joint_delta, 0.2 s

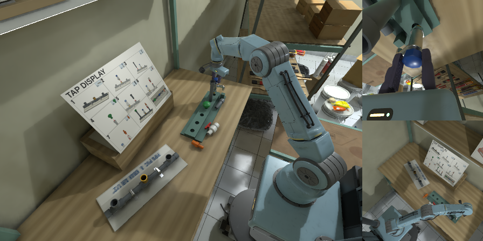R joints 32 48 -10 65 -15 80 48, 575 -382 138, 1 0 -100, 93 -38 1, 32. Torso joints 507. Camera 337 430 723, 33 -56 -76, -88 -47 -4

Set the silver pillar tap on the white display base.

R500485500511496504490468
